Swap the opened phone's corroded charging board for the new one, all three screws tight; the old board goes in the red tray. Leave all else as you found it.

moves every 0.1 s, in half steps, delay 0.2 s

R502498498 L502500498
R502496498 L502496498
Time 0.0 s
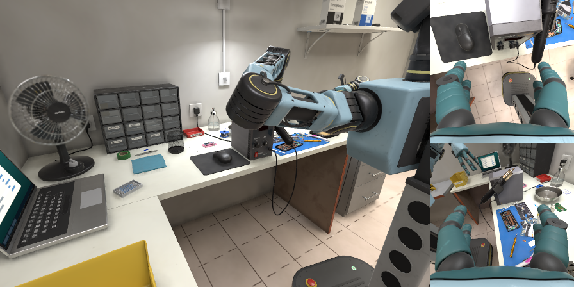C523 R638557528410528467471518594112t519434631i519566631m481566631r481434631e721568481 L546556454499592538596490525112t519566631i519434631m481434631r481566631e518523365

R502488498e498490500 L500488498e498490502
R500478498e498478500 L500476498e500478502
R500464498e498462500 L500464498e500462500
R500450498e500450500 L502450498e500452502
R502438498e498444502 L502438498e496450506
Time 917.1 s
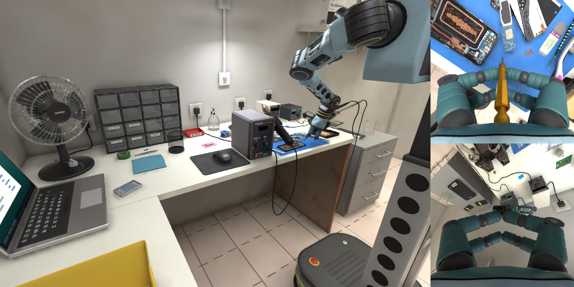C523 R644515557502588547400500503000t519492610i519508609m481507609r481493608e719467536 L623609521477596512545500589003t519510609i519490609m481494608r481507608e584513477

Li500508495
Lr500495497
hold
Rt500502498i500498498
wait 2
L496496498495504490500
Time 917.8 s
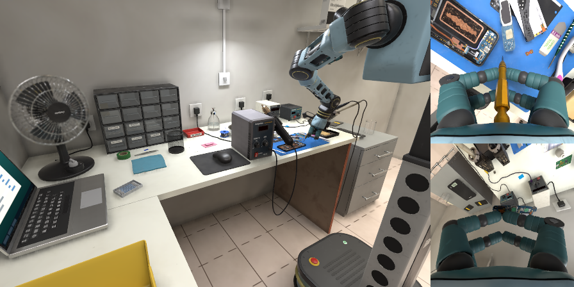C523 R644515557502588547400500503000t519492610i519508609m481507609r481493608e719467536 L623609521477597512545500589002t519509609i519491609m481495607r481506607e584513476

L494494498491508483500
L490492501486512475500
L488492501484512471500
L486490501484512469500
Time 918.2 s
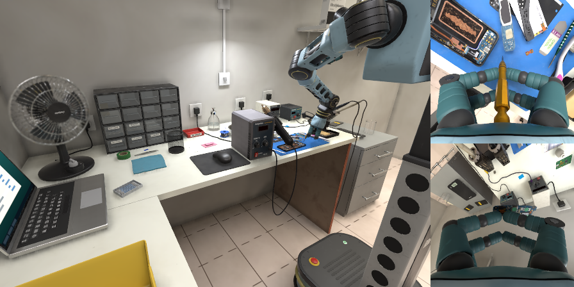C523 R644515557501588547400500503000t519492609i519509609m481507609r481493608e719467536 L622608521480597511547500589002t519509609i519491609m481495607r481506607e582512476

L486492501486512471500
L490494501491510479500
hold
L498498498498502494500
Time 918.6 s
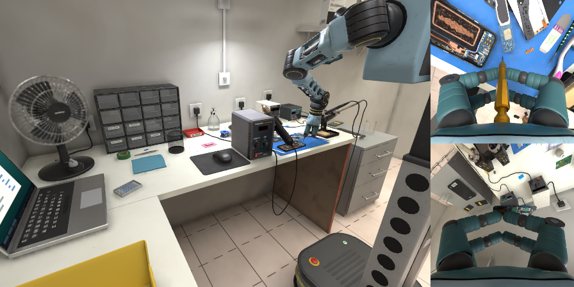C523 R644515557501588547400500503000t519492609i519509609m481507609r481493608e719467536 L621607521498600502553499585002t519509609i519491609m481495607r481506607e575512474

hold
hold
hold
L500502498t500497498i500504497m500503498r500497498
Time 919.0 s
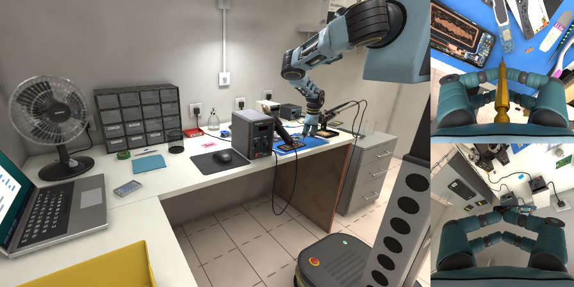C523 R644515557502588547400500503000t519492609i519509609m481507609r481493608e719467536 L621607521502600500555499584002t519509609i519491609m481495607r481506607e574512473

L500504498t500499500i500499500m500499500r500499500
Lt500502500i500498500m500498500r500502500
L498504496t500505500i500496500m500496500r500504500
L494504498t500505500i500496500m500496500r500505500
L490502501
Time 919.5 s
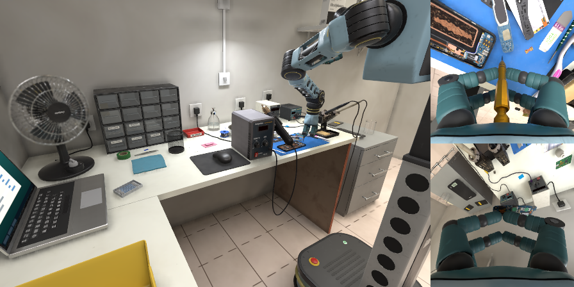C523 R644515557501588547400500503000t519492609i519509609m481507609r481493608e719467536 L621607521502600501554499584005t519510609i519489609m481493608r481507608e574512473

L488502505t500501500m500496500r500504500
L488502505m500496501r500503501
Lr500503501
hold
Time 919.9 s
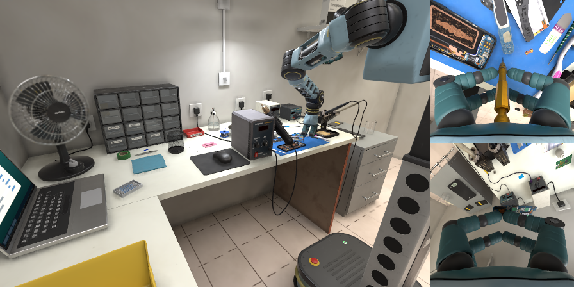C523 R644515557502588547400500503000t519492609i519509609m481507609r481493608e719467536 L620607522502600501554499584012t519514609i519486609m481489608r481512608e574512473

hold
hold
Lt500495501i500505500m500505501r500496501
hold
Lt500495500i500505500m500505500r500495500
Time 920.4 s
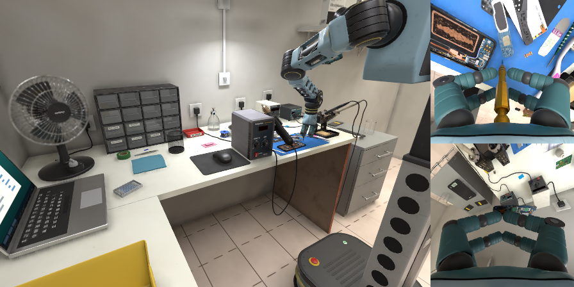C523 R644515557502588547400500503000t519492609i519509609m481507609r481493608e719467536 L619607522502600501554499584012t519514609i519486609m481486609r481514609e574512473

Lt500501500i500500499m500505500r500495500
Lt500501499m500505500r500495500
Lr500495500
Lt500497499i500503499m500501499r500499499
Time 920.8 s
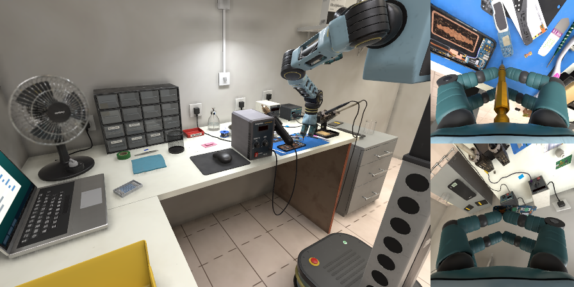C523 R644515557502588547400500503000t519492609i519509609m481507609r481493608e719467536 L619607522502600501554499584007t519511610i519488610m481491609r481509609e574512473

Lt500495497i500506497m500503496r500497496
Lt500493496i500509495m500506494r500494494
Li500509494m500506494
Lm500506495
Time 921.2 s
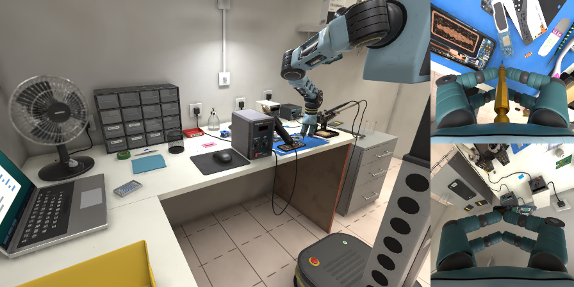C523 R644515557502588547400500503000t519492609i519509609m481507609r481493608e719467536 L619607522502600501554499584005t519510609i519489609m481495608r481506607e574512473

hold
hold
Rt500502498i500498499
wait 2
L498498498
L498492496500500502500
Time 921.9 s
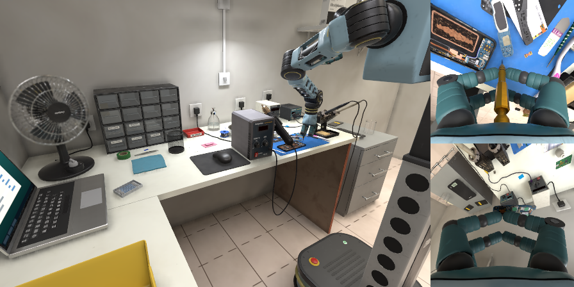C523 R644515557502588547400500503000t519492609i519509609m481507609r481493608e719467536 L619607522502600501554499584005t519510609i519489609m481495607r481506607e574512473

L502494494507504512500
L505498492516510523500
L509504487522514533500t500496498i500506496m500503498r500497498
L509508487527516538500t500498498i500504497m500501499r500499499
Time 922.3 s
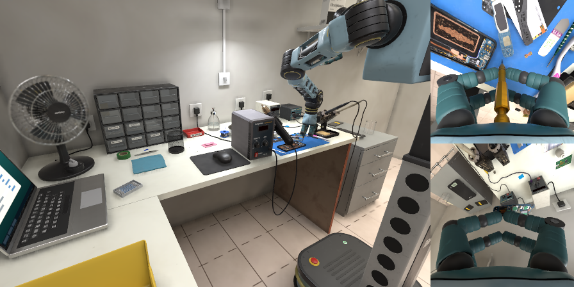C523 R644515557502588547400500503000t519492608i519509609m481507609r481493608e719467536 L619606522499600502555499583005t519510609i519489609m481495607r481506607e574511474

L509510487531516538500t500497498m500502499
L509512487533516538500i500504497m500502499
L505512488533516538500i500505497r500498499e542516505
L503512490530514536500i500506496m500503498r500497498e542528499
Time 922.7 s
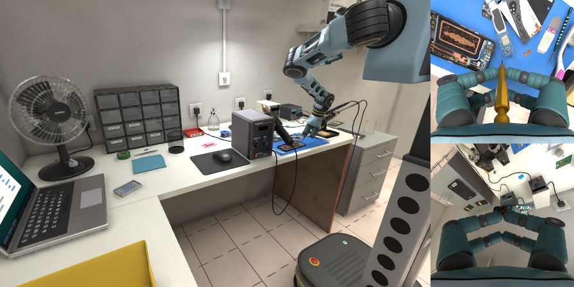C523 R644515557502588547400500503000t519492608i519509609m481507609r481493608e719467536 L620607521480596517562499578006t519511609i519489609m481494608r481507608e580510476

L501512492530514534500t500496497i500507496m500504497r500496498e538532494
L502510494528512528500t500495497i500507495m500505497r500495497e531534490
L502506494519510519500t500495496i500508494m500505496e522526493
Rt500501500i500496498 L500504496511504511500t500494496i500509494m500506496r500494496
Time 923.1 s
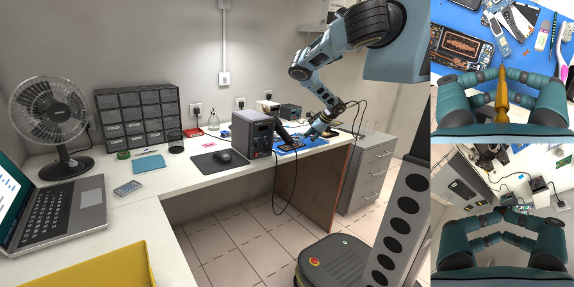C523 R644515557502588547400500503000t519492608i519509609m481507609r481493608e719467536 L620609520464587535569499573005t519511609i519489609m481494608r481506608e586515476

Lt500495497i500507495m500505497r500496497
L498500498502500502500t500497498i500505497m500502499r500498499
Li500504497r500499499
hold
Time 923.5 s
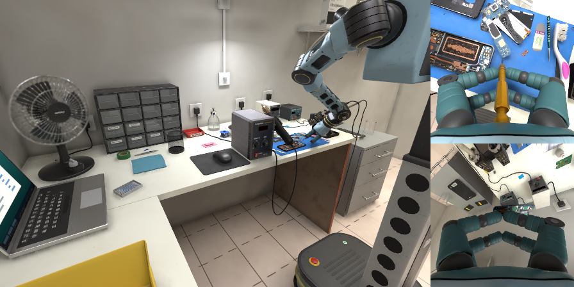C523 R644515557502588547400500503000t519492609i519509610m481507609r481493608e719467536 L620610520460582541570499571005t519510609i519489609m481495608r481506608e587517475

L502496496494500494500t500497498
L502492496483500485500
L502486496472502476500
L502484498468502468500
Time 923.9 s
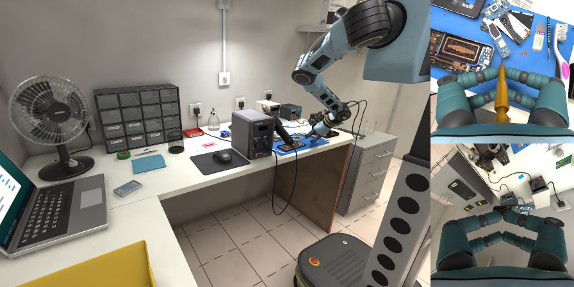C523 R644515557502588547400500503000t519492609i519508610m481507609r481493608e719467536 L620610520461583540571499571006t519510609i519489610m481494608r481507608e586516475

L500482500466502464500i500506496r500497498
L496482504463500462500t500496497m500503497
L494484506463500462500i500507495m500504497r500496497
L491486509463500462500t500495496i500508494m500505496r500495496
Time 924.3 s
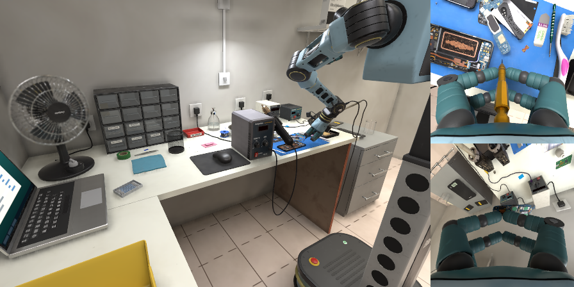C523 R644515557501588547400500503000t519492609i519508610m481507609r481493608e719467536 L621608519473592527571500570005t519510609i519489610m481494608r481507608e580513475

L491492509468500466500i500509494r500494496
L490496507474500472500m500506496
L494500504483500481500t500495497i500507495m500504497r500496497
Lt500497498i500505497m500502499r500498499
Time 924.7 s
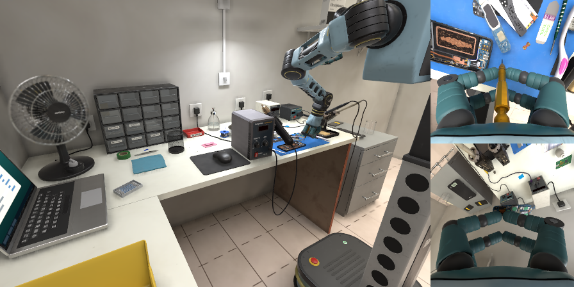C523 R644515557501588547400500503000t519492609i519508610m481507609r481493608e719467536 L620607520494600506571500570005t519510609i519489609m481495608r481506607e574512473

Li500504497m500501499r500499499
L498500496500500498500
hold
Lr500498499
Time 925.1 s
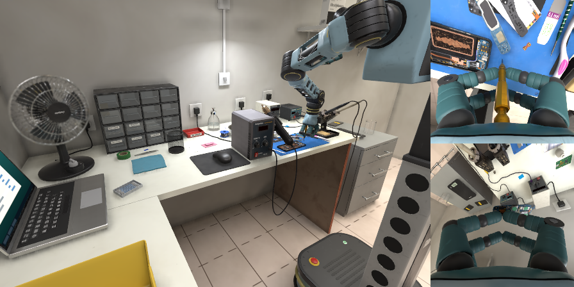C523 R644515557502588547400500503000t519492609i519508610m481507609r481493608e719467536 L620607521500600500571500570005t519510609i519489610m481494608r481507608e574513473

L500500498
hold
L500502498i500506496m500503498r500497498
Li500505496
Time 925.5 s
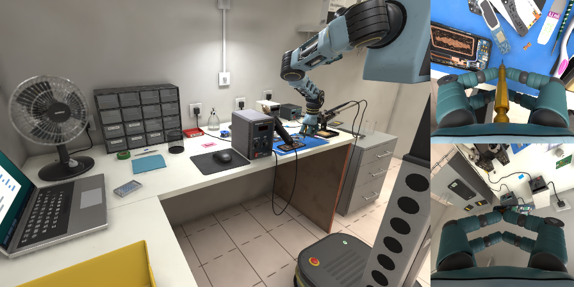C523 R644515557502588547400500503000t519492609i519508610m481507609r481493608e719467536 L619607521500600501571499570005t519510609i519489609m481494608r481507608e573513473

Lr500498499
Lr500497498
Lt500496498i500506496m500504498r500496498
Lt500496497i500507495m500505497r500495497
Ri500497497 Lt500495497i500508494m500505496
Lt500496498i500506496m500504497r500496497
Lt500499499i500502499m500501499r500499499
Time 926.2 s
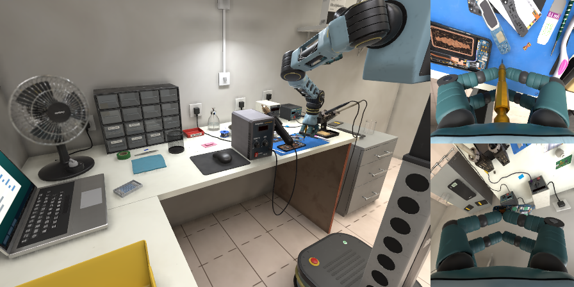C523 R644515557502588547400500503000t519492609i519508610m481507609r481493608e719467536 L619607521500600501571499570005t519510609i519489609m481495608r481506608e573513473

Lt500501500i500499500m500499500r500501500
Lt500504500i500496500m500496500r500504500
Lt500505500i500495500m500495500r500505500
hold
